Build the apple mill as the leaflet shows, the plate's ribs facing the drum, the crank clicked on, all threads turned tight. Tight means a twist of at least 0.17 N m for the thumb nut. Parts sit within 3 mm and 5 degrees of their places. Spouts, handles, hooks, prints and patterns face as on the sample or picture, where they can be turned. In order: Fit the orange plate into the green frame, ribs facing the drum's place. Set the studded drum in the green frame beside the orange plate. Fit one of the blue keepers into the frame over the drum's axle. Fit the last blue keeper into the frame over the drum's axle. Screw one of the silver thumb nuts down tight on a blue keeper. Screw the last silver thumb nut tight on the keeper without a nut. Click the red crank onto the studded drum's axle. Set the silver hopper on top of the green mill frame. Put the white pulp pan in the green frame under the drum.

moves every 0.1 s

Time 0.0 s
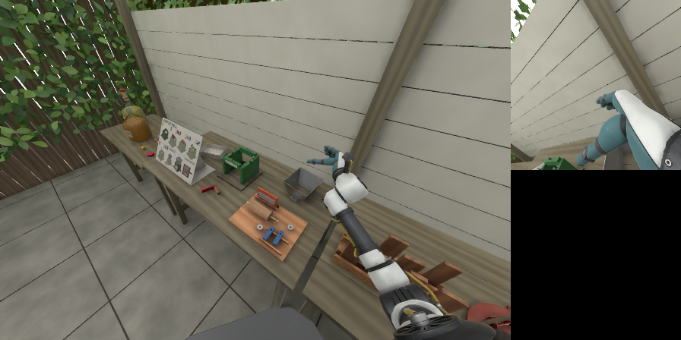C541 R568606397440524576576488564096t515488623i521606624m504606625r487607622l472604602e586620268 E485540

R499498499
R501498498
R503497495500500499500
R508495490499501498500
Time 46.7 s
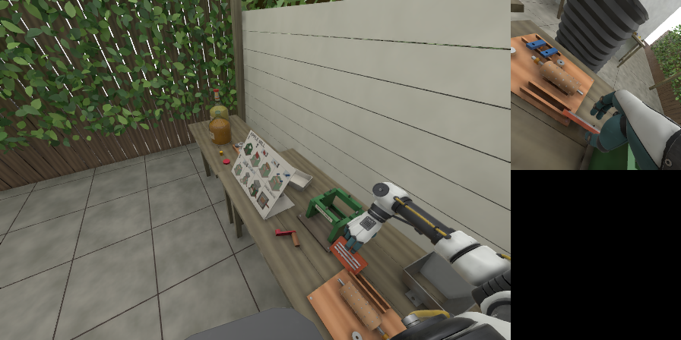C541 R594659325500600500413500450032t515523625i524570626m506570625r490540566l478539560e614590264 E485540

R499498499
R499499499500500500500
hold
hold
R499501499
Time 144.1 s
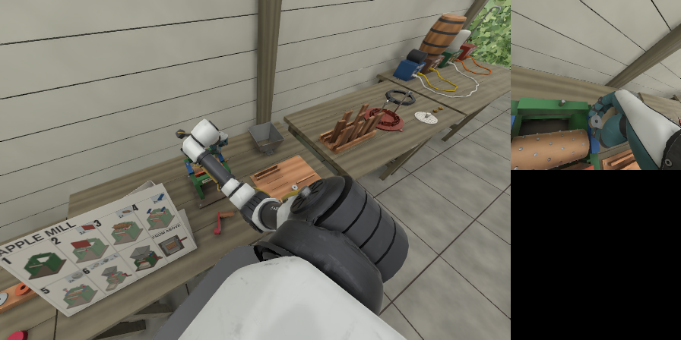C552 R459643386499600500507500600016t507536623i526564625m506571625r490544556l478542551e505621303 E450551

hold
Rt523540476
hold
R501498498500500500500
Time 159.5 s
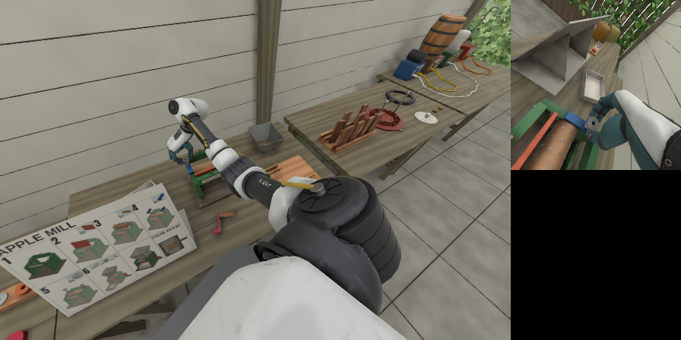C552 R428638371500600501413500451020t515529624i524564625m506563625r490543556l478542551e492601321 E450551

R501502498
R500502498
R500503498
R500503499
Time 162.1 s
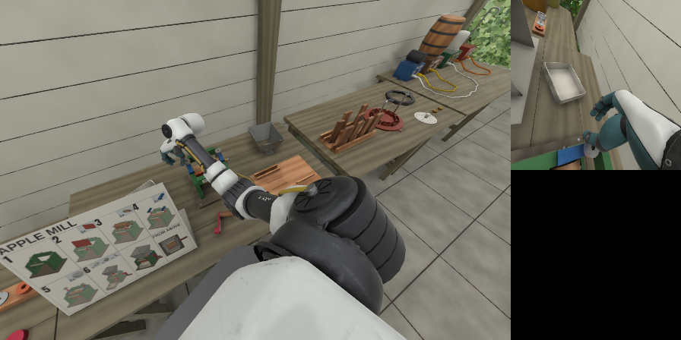C552 R418641370495600500400495508028t520525624i523569625m506567625r490543556l478542551e492611311 E450551

R509499516501493500500t493492500i500505501m500507500r500498506l500499504
R517499507500494500500t492485500i500505500m500506500r500499504l501498506
R519500496500494500500t494481501i500504500r500497504
R514500485500494500500t499477501i500506500m500506500r500498504l500499502
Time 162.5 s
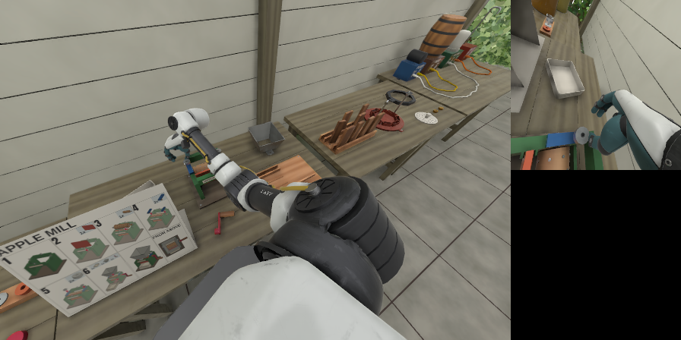C552 R422641374495600500400495500042t509519623i523577625m506577625r490541561l478540557e495610314 E450551

R505499478500493500500t504482500l500500502
R493498478500494500500t504490500i500505500m500505500
R484499482500494500500t504499501i500506500m500506500r500501501
R479499492500494500500t502504501r500501501
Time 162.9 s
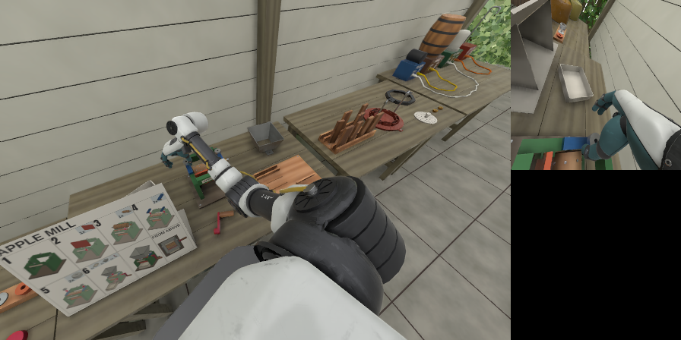C552 R420641366495600499401495491067t514501624i523583625m507583625r490539564l478540559e494612311 E450551

R479498500500494500500t502507501r500501501
R485497509501494500500t499509500l501499501
R494498516501494500500t495509500r500500501
R505498518501494500500t491506500
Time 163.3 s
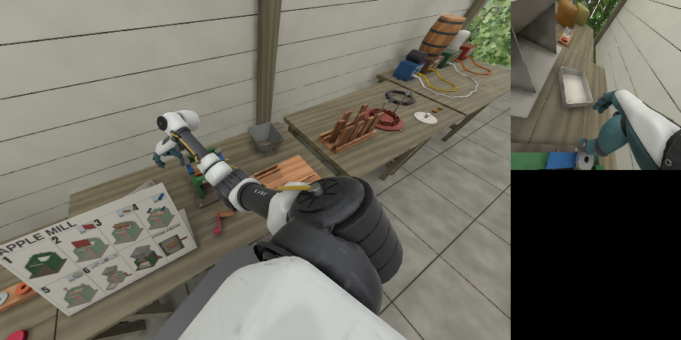C552 R414641368495600499401495484062t522508624i524586625m507586625r490540565l479539559e487605314 E450551

R515498514500494500500t491500500
R521499504500494500500t493495500
R523500494500494500500t496491500
R516500483500494500500t501489500
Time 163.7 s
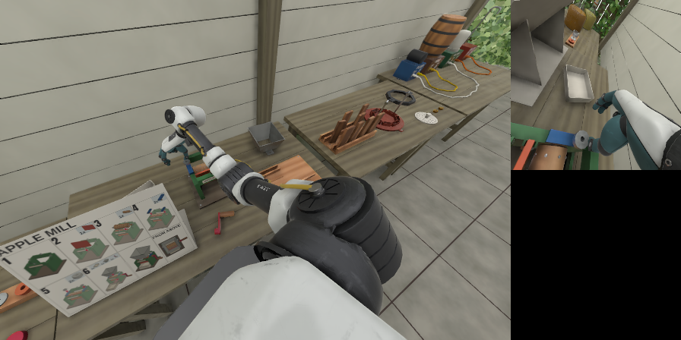C552 R420641371495600499403495475056t506515624i524586625m507586625r490540566l479539560e492605317 E450551

R508499477500495500500t507489501
R496499476500495500500t510494501
R487499481500494500500t512501501
R481499491499494500500t509506501
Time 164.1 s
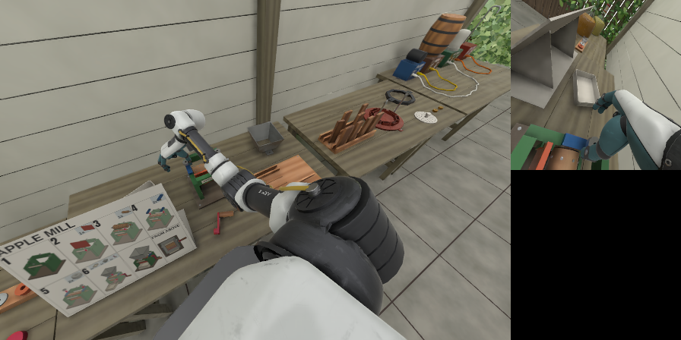C552 R419641363495600499406495467073t515498624i524586625m507586625r490540566l479539560e491608313 E450551

R481499502499494500500t504509501
R489499512500494500500t499509500
R498499517501494501500t493508500i500498500m500498500
R510499518501494501500t490500500i500499500m500499500
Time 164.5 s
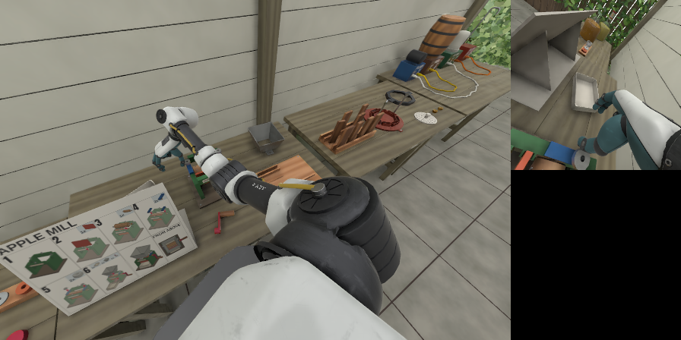C552 R415641367495600498409495459058t523513624i523586625m507586625r490540566l479539560e485600318 E450551

R520499514500494500500t492502500i500494500m500494500r500500499l500500499
R526500504500494499500t496505500i500490500m500491499r500500497l500500498
R527501493500495500500t502505500i500489500m500489499l501500497
R525500481500497500500t505492501i500498500m500498500r500500501l500500501
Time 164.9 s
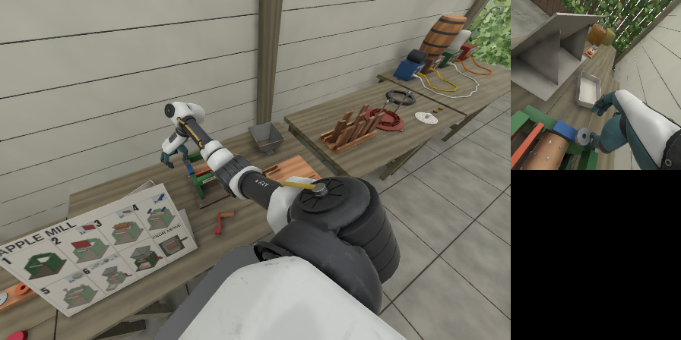C552 R421641369495600498412495452038t508525623i524578625m506578625r490540564l479539558e490601319 E450551

R520500472t510485503
R506501471t516480504l500500502
R493504476t528480505
R485504492t536493505
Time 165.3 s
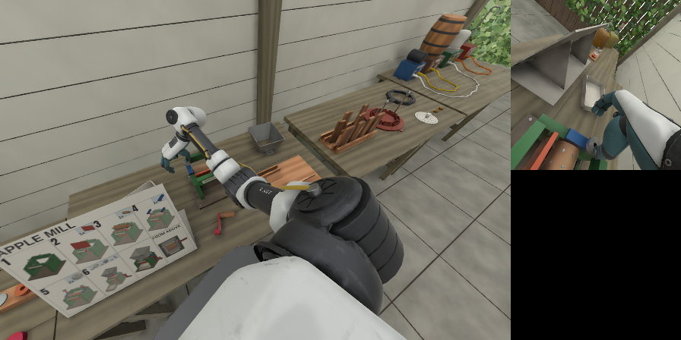C552 R423640361495600500414495450060t497503622i524578625m507578625r490540566l479539560e492607314 E450551

R481506510t530507502
R481508520t523513500
R482509523t513517499
R495508520t503521499
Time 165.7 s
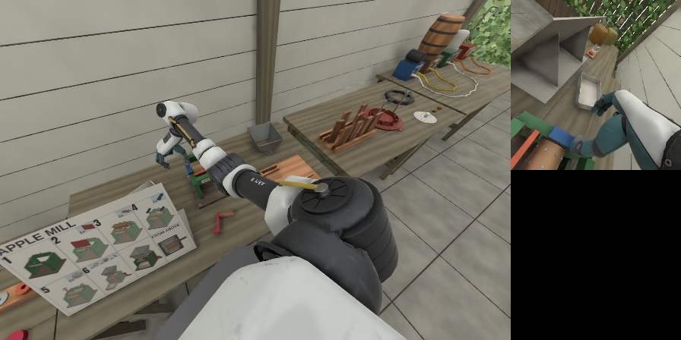C552 R417640368497600499413497451065t533498623i524578625m507578625r490540566l479539560e481594321 E450551

R510506516t492524500
R514505510t487525501
Rt485520501
R501506500t484514501
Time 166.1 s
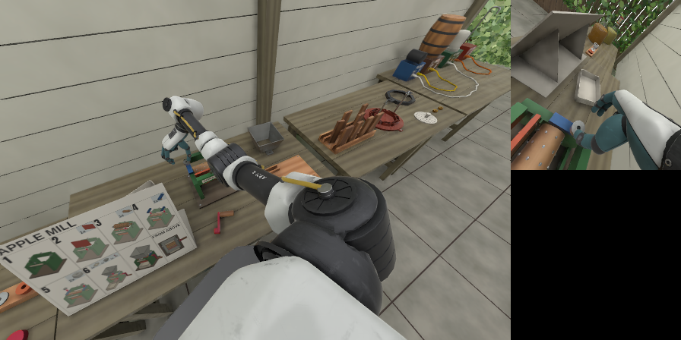C552 R420640374497600498413496451046t536517622i524578625m507578625r490540566l479539560e484592324 E450551

Rt483511501
Rt482510500
Rt482509500
R498508499t485507499
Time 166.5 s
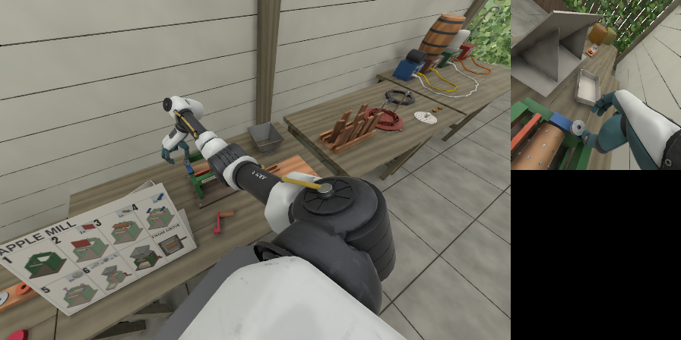C552 R420641374497600497413496451039t519524623i524578625m507578625r490540566l479539560e484592324 E450551

Rt491500500
R502496499t499492501
R504495497t502490501
R505493497t504491501
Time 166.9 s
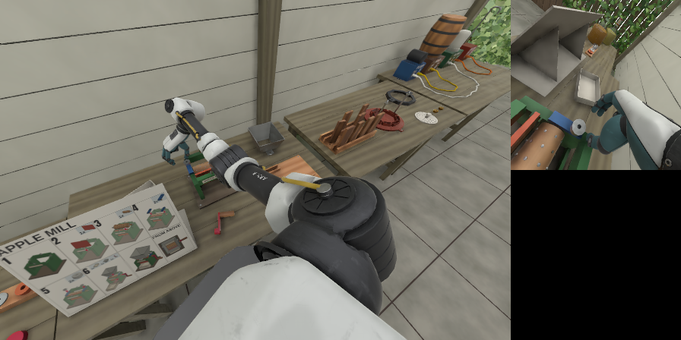C552 R421641374495600497413495451043t513520624i524578625m507578625r490540566l479539560e486593323 E450551

R504489497
R503488498
R504491498500500499500
R506495497501500499500
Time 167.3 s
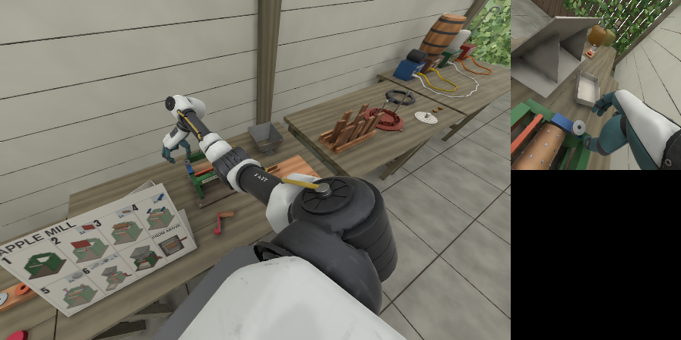C552 R422638373496600497413495451048t515515624i524578625m507578625r490540566l479539560e487595323 E450551

R510499495501500499500
R512503494501500498500
R512504495501500498500
R510504495
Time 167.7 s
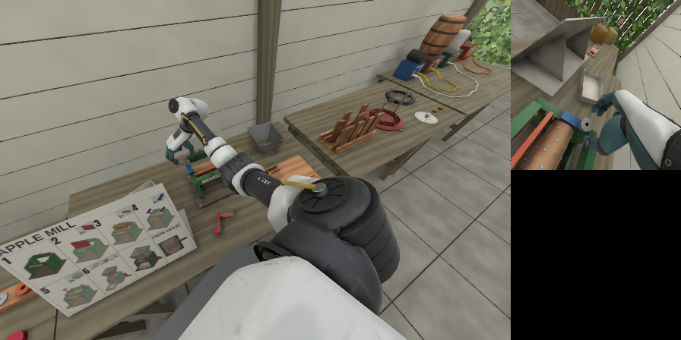C552 R426639372498600499413498451048t515515624i524578625m507578625r490540566l479539560e491599322 E450551

R508503496501500499500
hold
hold
R501499499
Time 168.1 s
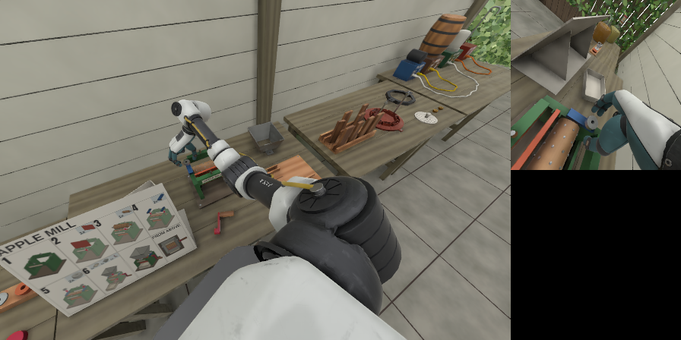C552 R428640371499600500413499451048t515515624i524578625m507578625r490540566l479539560e492601321 E450551

R501501499
R501502498500500499500
R501503498
R500503498
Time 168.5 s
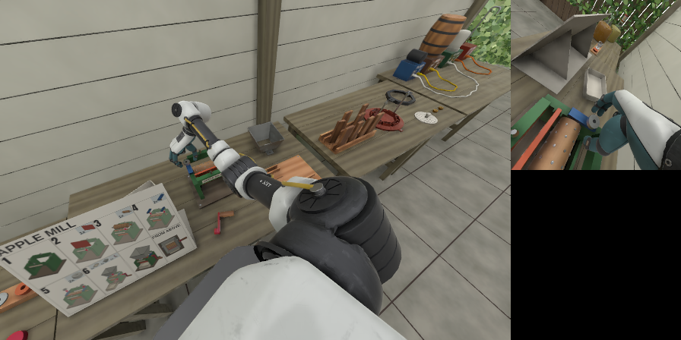C552 R429641371500600500413499451048t515515624i524578625m507578625r490540566l479539560e492601321 E450551

hold
hold
hold
R501499498t500505500i500498500m500498500
R501500498t501515498i500493499m500493499r500501498l500501498
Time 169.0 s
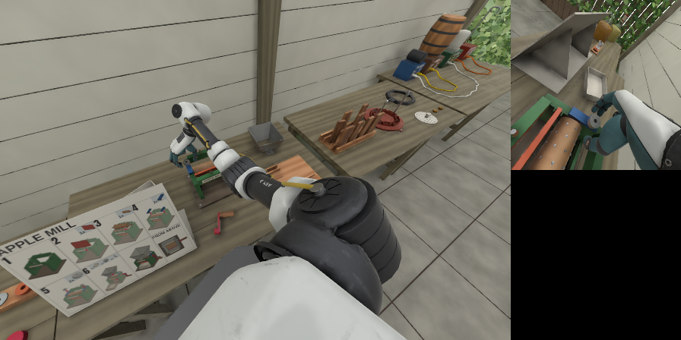C552 R429643371500600500413499451047t515516624i524578625m507578625r490540566l479539560e492602321 E450551

R501500498t500505500i500495500m500495500r500501500l500501500
Rt500503500i500495500m500496500r500500501l500500501
Rt499500501i500497501m500496501l500499501
Ri500496500m500496500
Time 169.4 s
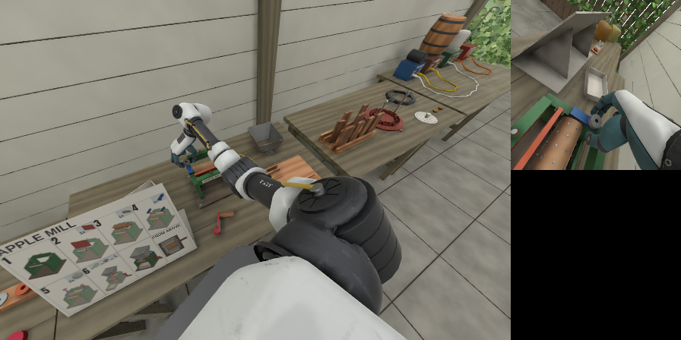C552 R429643371500600500413499451033t515524624i524571625m506572625r490540566l479539560e493602321 E450551

Rt500503500i500495500m500495500
Rt500504500i500494500m500499500
R501498499501500499500t500504500i500499500
R501498499t500504500m500501500
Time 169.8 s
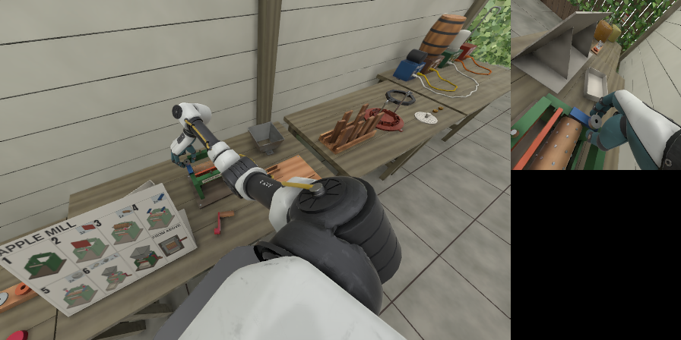C552 R429643371500600500413500451026t515528624i524568626m506570626r490540566l478539560e493602321 E450551

Rt500504500
Rt500504500
hold
Rt500504500
Rt500503499i500496499m500497499
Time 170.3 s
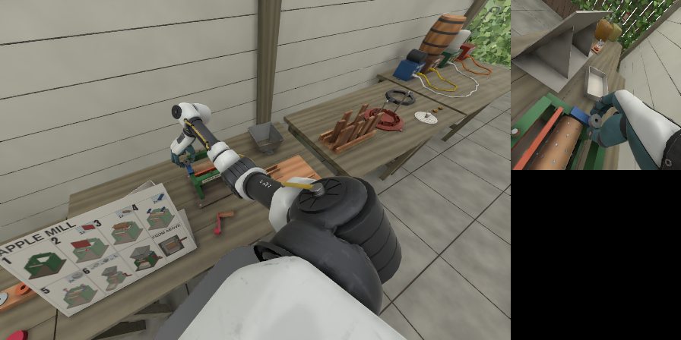C552 R429643371500600500413501451023t515532625i524570626m507571626r490540566l478539560e492602321 E450551

Rt502519493i499487497m499489496r500500498l500501498
Rt504534483i497479493m499481492r500500497l501500497
Rt506541477i496476491m499478490l501501497
Rt504533483i497481493m500483493r500500497l501501497
R499496498500501501500t503527488i498483495m500485495r500500497
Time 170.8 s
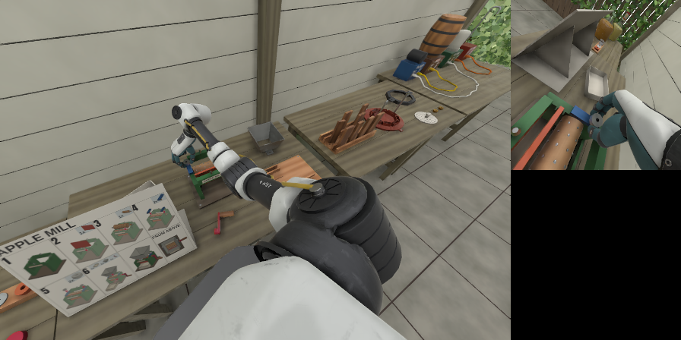C552 R429644371501600500413501451017t515536623i523567625m506568625r490540563l479539557e492602320 E450551

R499495498500508501500r500500497l500500498
R500495498500516501500r500500497l500500498
R500496497500520500500t504530486m499485494r500500497l500500498
R500496497500521500500t504528487m499485494l500501498
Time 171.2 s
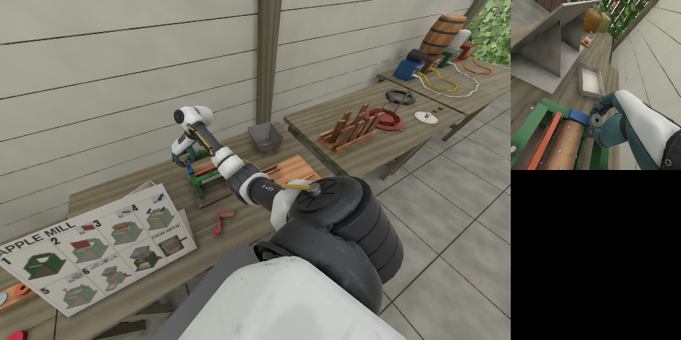C552 R429644371501600500405500468018t515535623i524567625m506568625r491540559l479540554e496607317 E450551

R500496497500521500500r500501498l500501498
R500497498501520501500
R500497498501513501500l500501499
Rt505530486i497483494m500484493r499501499l500501499
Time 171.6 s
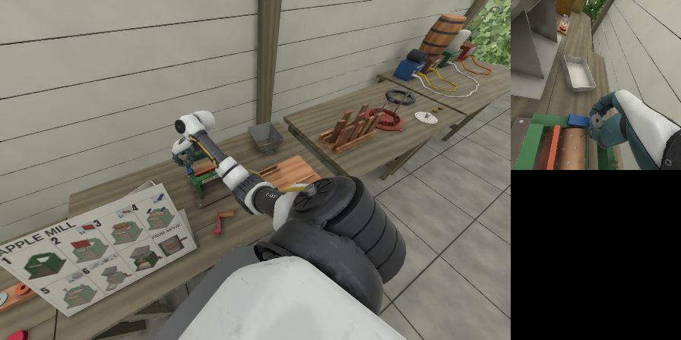C552 R429643370500600500400500492018t514534624i524566625m506568625r491541558l479541552e500613313 E450551

Rt506534483i497481493m500481492
Rt507538479i497479492m499479490r499501499
Rt507540478i496478492r500501499
Rr500502499
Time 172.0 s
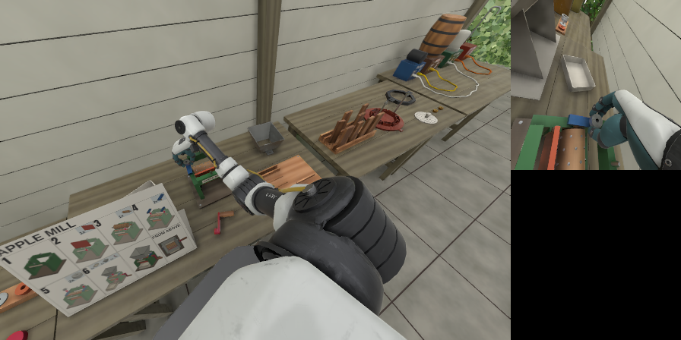C552 R429643370500600500400500494017t514535623i524566625m506568625r490542556l478542551e500613313 E450551

R500496499500502500500
R500496499500509500500
R500497499500517500500
R500497499501522500500
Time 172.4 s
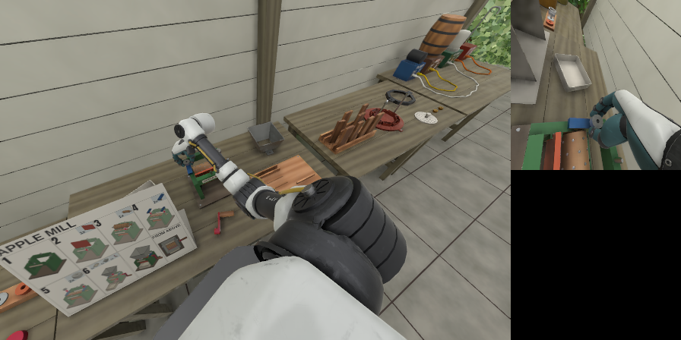C552 R429643370500600500400500509018t511534623i523566625m506569625r490543556l478542551e500615311 E450551

R500497499501523500500t510540478i498479492m499478490
R500497500501523500500
R500497501500523499500t514540477i498480492m498475488
R500497501500523499500
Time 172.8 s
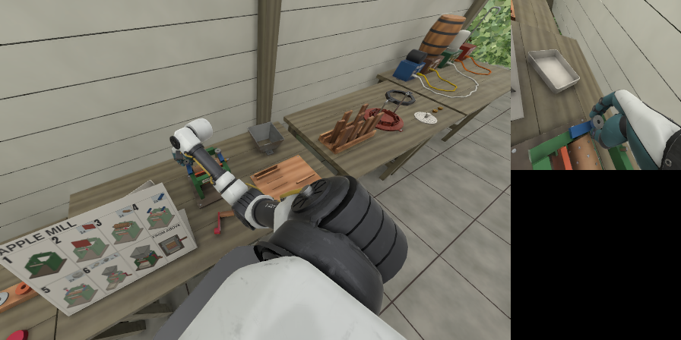C552 R429643369499600499408500539018t508534623i524563625m508571626r490543556l478542551e500619305 E450551

R501497501501522499500t517540477i497482493
R502497502502515499500
Rt517541476i497486494m497473487
hold
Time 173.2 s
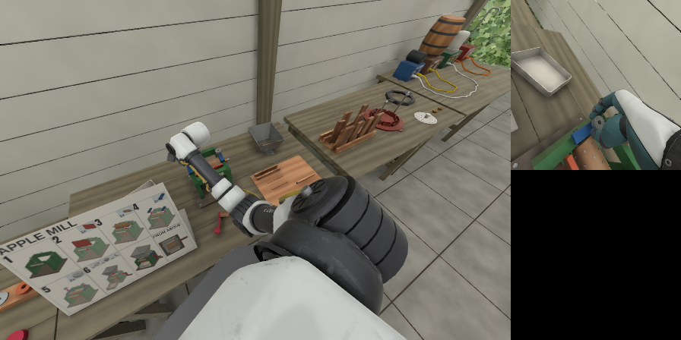C552 R429643369499600499415499552017t508534623i523561624m509571626r490543556l478542551e498620300 E450551

Rt520541476
hold
hold
R500498499500500500500t520541476m495472486
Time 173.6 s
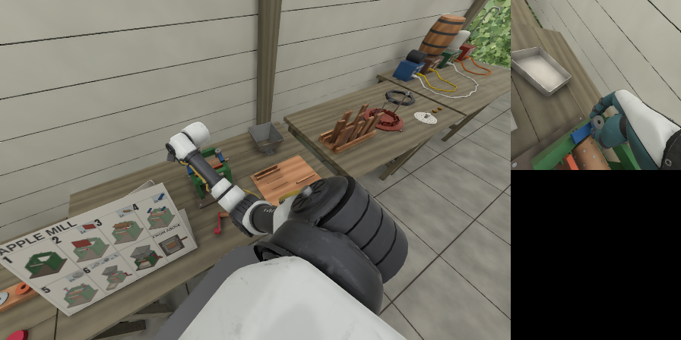C552 R429643369499600500414499552017t509534623i523562624m510571626r490543556l478542551e498620300 E450551

hold
hold
Rt521541475
R500498498500500500500
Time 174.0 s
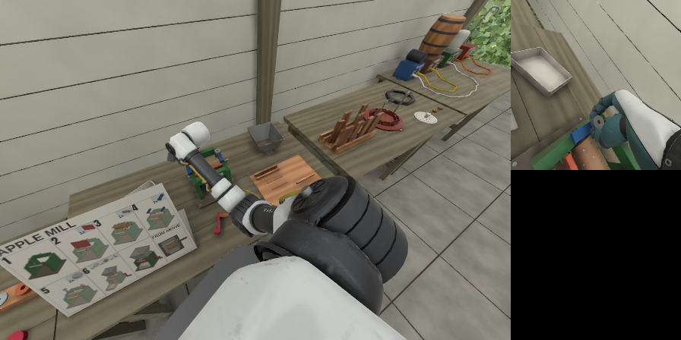C552 R428643369499600499414499551017t509534623i523562624m511571626r490543556l478542551e498620300 E450551

hold
Rm494471485
hold
R499498498
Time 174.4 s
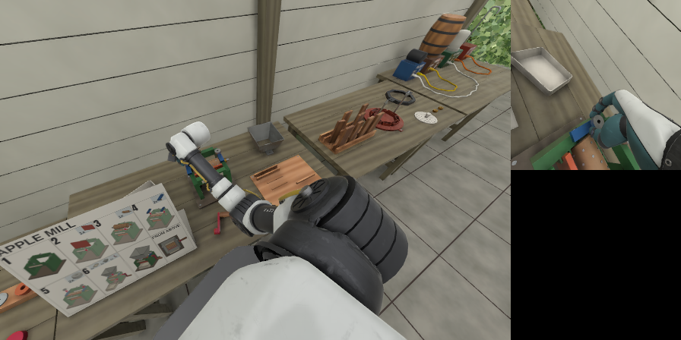C552 R428643368499600499413500550017t511535623i524563624m513570625r490543556l478542551e498620300 E450551

hold
Rt516538480i498485494m492472486
Rt509518494i499493498m494487496
Rt501500500i500501500m502500500
Rt504498500i501509502m507502499
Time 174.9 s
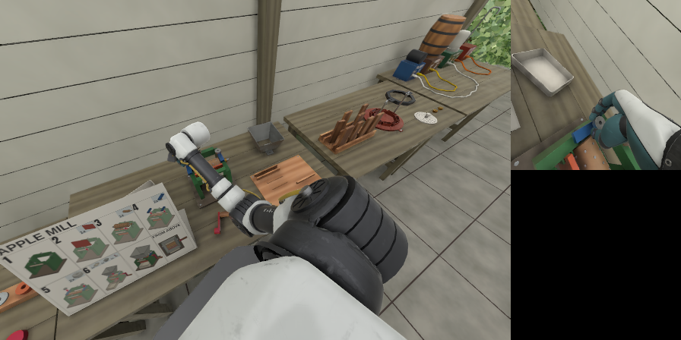C552 R428643368499600499413499549016t509534623i523559623m509571626r490543556l478542551e498620300 E450551

Rt503496500i500510502m503504500
Rt503485500i501517501m500511499r500499502l500499501
Rt504483500i500514501m498507500r500498506l500498505
Rt503488501i500507501m496500500r500499504l500499503
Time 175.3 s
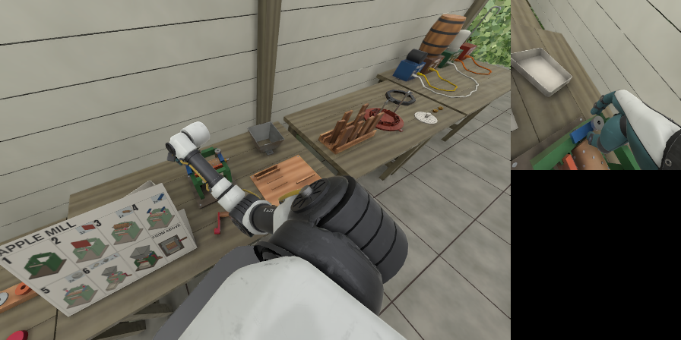C552 R428643369499600499414499551042t513521624i524575625m512580625r490542558l478541553e498620300 E450551

Rt502497500m497495500r500497504l501498505
R501496500501502499500t501501501i500498500m496496500r500498504l501499504
R503492502501504499500m497498500
R502486502501503499500
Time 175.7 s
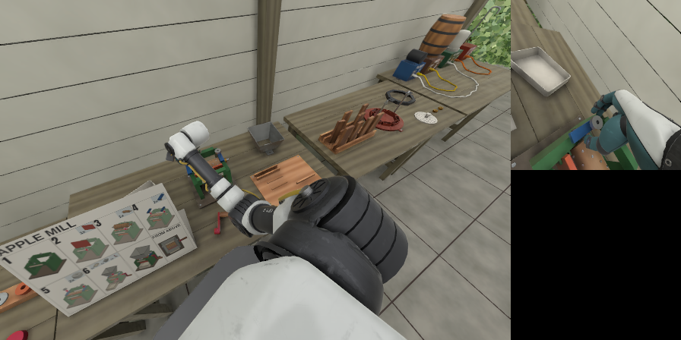C552 R428642369499600500415500553043t515518624i524575625m507576625r490539564l479539558e497620300 E450551

R501482501r500500502l500500502
R500482499l500500501
R501487498r500501501
R500492499r500501501
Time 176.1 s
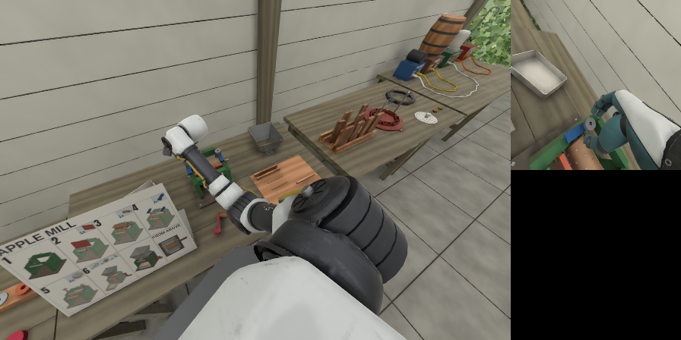C552 R429636370500600500416500554042t515518625i524575625m506575625r490540566l478539559e496619301 E450551

R500495499
hold
hold
R498499496
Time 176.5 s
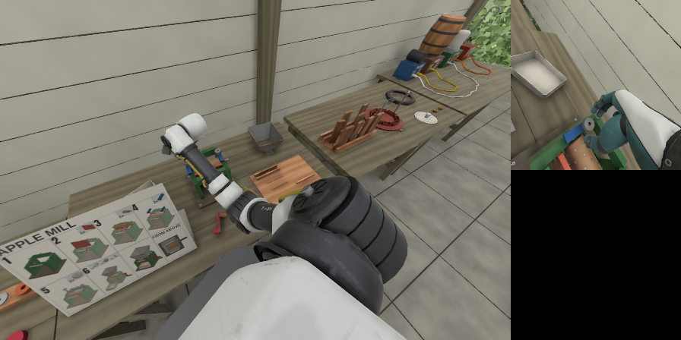C552 R429636370500600500416500554042t515518625i524575625m506575625r490540566l478539559e496619301 E450551

R495501493
R491503489
R488504485
R487505484
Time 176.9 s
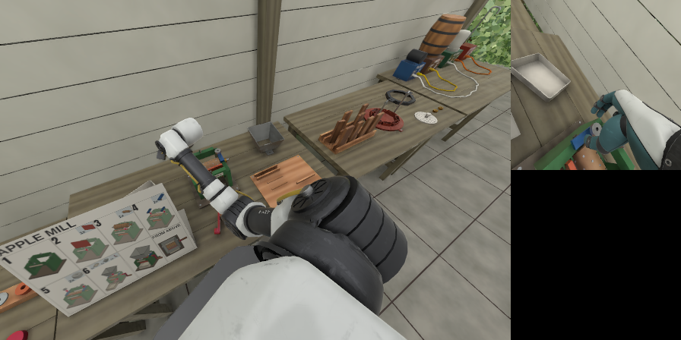C552 R425637365500600500416500554042t515518625i524575625m506575625r490540566l478539559e493619298 E450551

R488507484499500500500
R491510488
R495511493
R498512496
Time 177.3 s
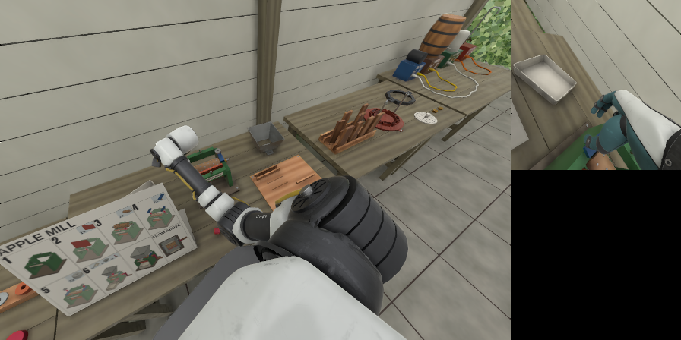C552 R422642362500600499416500554042t515518625i524575625m506575625r490540566l478539559e491620293 E450551

R500511498
R500508498
R500503499
R500500499
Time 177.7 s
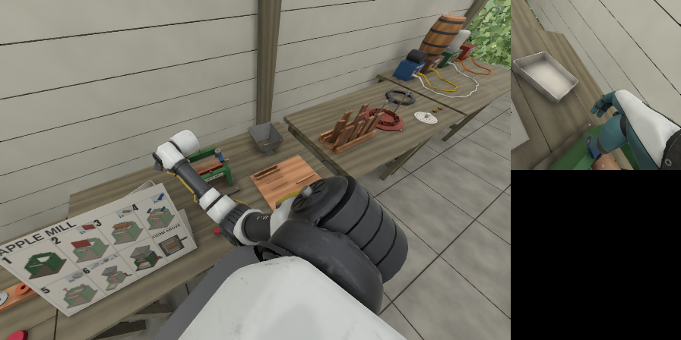C552 R421646361500600499416500554042t515518625i524575625m506575625r490540566l478539559e491621292 E450551

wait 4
R501499499
hold
hold
hold
R501498499
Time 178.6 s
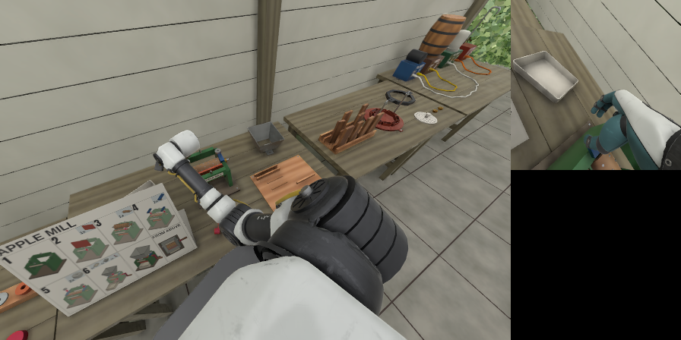C552 R422646362500600499416500554042t515518625i524575625m506575625r490540566l478539559e492621292 E450551

R502498500501500500500
R503498500
R504498500
R504498500
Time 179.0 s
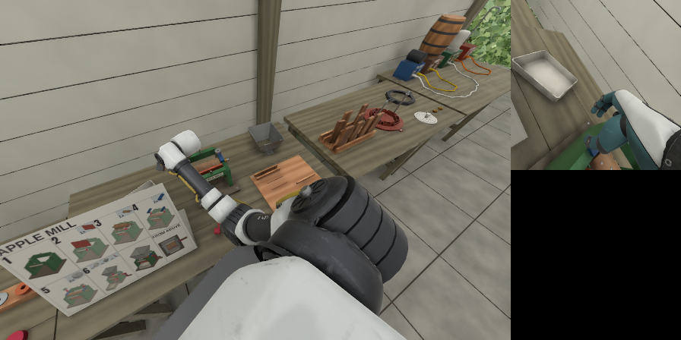C552 R423646362500600500416500554042t515518625i524575625m506575625r490540566l478539559e492621293 E450551

R503498500
R502498500
hold
hold
